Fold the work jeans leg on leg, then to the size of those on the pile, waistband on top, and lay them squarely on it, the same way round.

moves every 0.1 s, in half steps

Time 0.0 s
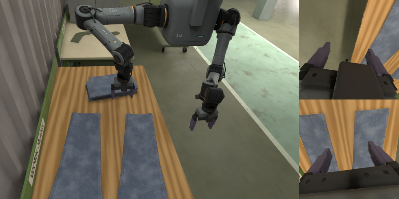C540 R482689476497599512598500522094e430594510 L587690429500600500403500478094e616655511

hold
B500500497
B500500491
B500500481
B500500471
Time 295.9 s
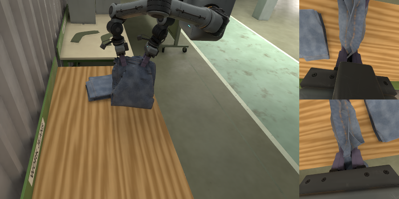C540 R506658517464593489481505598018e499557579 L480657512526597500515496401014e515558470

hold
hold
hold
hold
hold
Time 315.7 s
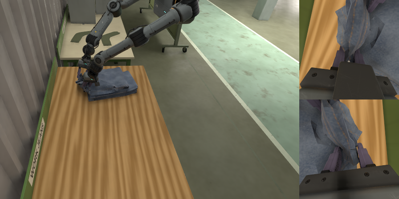C540 R396731571479586453409465477050e449621646 L408732546456590508582536545030e497622535

R494500499 L492498497500500500531
hold
L502502500
R504504501
hold
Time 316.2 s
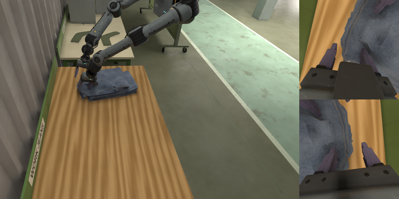C540 R395731570479586453409465477062e449621645 L407731545456590508582536545061e497622536

hold
hold
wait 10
R506490503502500500500 L504490503498500498503
R508476503504500499503 L506476503496500497500
R508466503504500499500 L506464501494500497500e493462465
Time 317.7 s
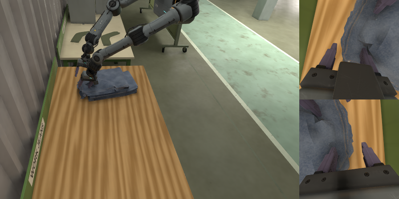C540 R396729571479587455409466476063e447618647 L408729545457590506582536544061e497620533

R510462503504498501504 L508460499495500495505e491458468
R511458508506498501500 L508458499495500495500
R513458510506500499506 L512458504495500493507
R519462509507500497500 L516462504493500493500
R521468511509498497500 L519466505493500491500
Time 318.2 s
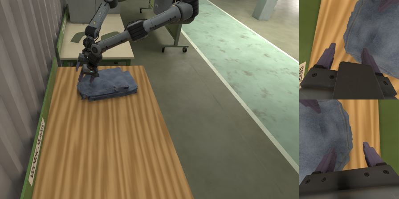C540 R399719572479589458409467474069e440607653 L410719546461592502584534542068e495609525

R524470514509498495500 L525470506494502489500
R530470517509498493503 L527470508494500487503
R534472519511496492500 L533472511494500485500
R537474524511496492500 L538474514494500485500
R541474524509498491500 L544476515494500485500
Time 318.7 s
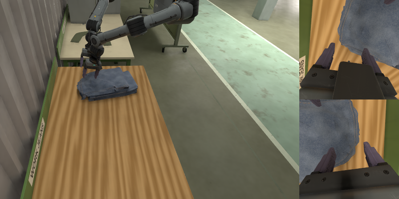C540 R408709578486593467408475469072e436598657 L419710548473596496588526540071e494602523

R544476529509498491503 L550476518494500485504e494474497
R548480529511498494500 L552478518494500485500e492474501
R548482529511498494500 L554480518494500485500
R550484532509498491500 L558484519494500485500
R552486534509498491503 L560486521496500485500
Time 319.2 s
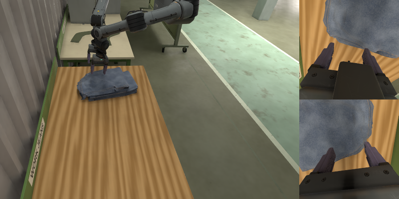C540 R421704586493597475407484465075e434591662 L434704553486599490591517539075e493596521

R552490534509498493500 L558490521496500485500
R550492530509496493500 L558494519496500487504
R544494531507498495500 L554494520496500489500
R542496529507498495500 L550496518496500489500
R539500526507498495500 L544498517497500491500
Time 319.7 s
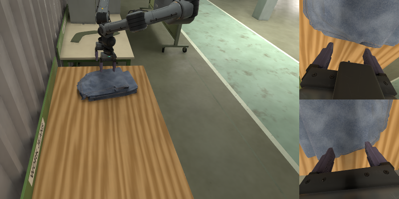C540 R434701595499598483408492463078e433588667 L449701559497599486592508538079e493596521

R532500519505498497503 L539500512497500493500
R519500511502500498500 L521500505
R505500505502500498500 L506500503
L500500500500500498500
hold
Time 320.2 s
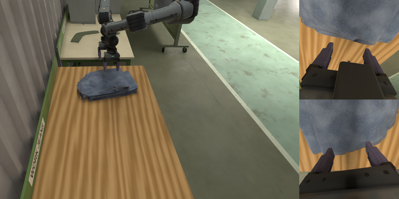C540 R439701598501599485408495462081e433588667 L454701560500599485592506538079e493596521

hold
hold
R510510503 L508510503e500500500
R519520507502502502496 L515520508502500502497e502506498
R528528512504502503500 L524528514504500503500
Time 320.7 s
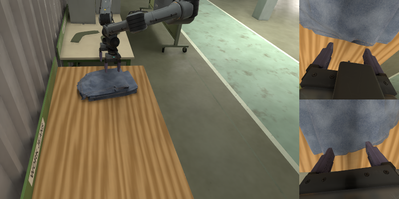C540 R442704599500599486407494462081e433590667 L457704562500599486592506538079e493597521

R531532511504500503494 L528532514504502503500
R534538513504500503500 L530538517504502503500
R538540514504502503494 L532542519506502503496
R540542516506502503500 L536544519506502503500
R542544516506502503500 L536544517506500503500
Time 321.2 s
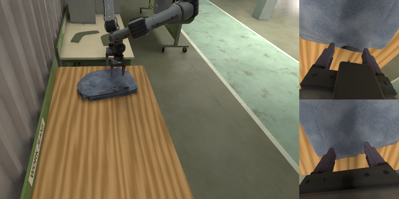C540 R452715603497600491407494463073e435597664 L466715567497599490593506537072e496604520

R542544516504502503500 L538544520506500503500
R542544516504502503496 L538544520504502503496
R540542516506502503500 L536544519504502503500
R538540514506500503500e514540488 L534542519506502503500e510524501
R534536513504500503500e516546500 L530538517506502503500
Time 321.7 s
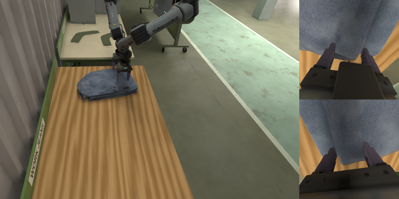C540 R463727607494600495407493464069e438607660 L475727572494600495593507536068e500613520

R532534513504502503497e517548507 L526532516504502503497
R527530512e516538502 L524528514504500503500
R521522507502500502500 L519524511504500503500
R512512504 L509512505
L504504501
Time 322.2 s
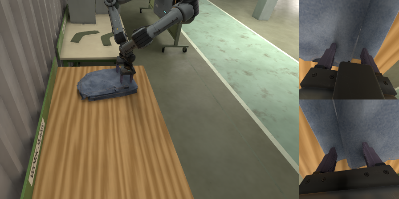C540 R469733609493600497407492464066e442616660 L480733575493600497593508536065e502618520

L500500500
hold
hold
R498508500 L498508500
R494518499500500500497 L496516497500500500497
R494524497 L496522497
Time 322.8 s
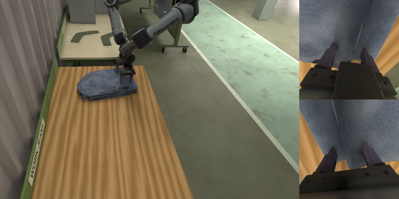C540 R468734609493600497407492464066e442617660 L480735574493600497593508535065e502619520

R494526497500500500496 L494524499
R494524499 L494524499
R494522499500500500492 L494522497500500500490
R494522499 L496524497
R498522502503500496493 L500522498501500496494
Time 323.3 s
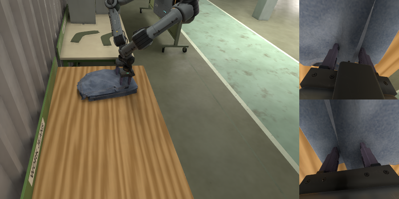C540 R466738608491600496407490465055e443618659 L478738574491600496593510535054e503620522

R494522499 L496522497
R498522502501500494494 L498522500503500494494
R494522501 L494522497
R498522502503500494494 L498522498503500494494
R494522499 L496522497
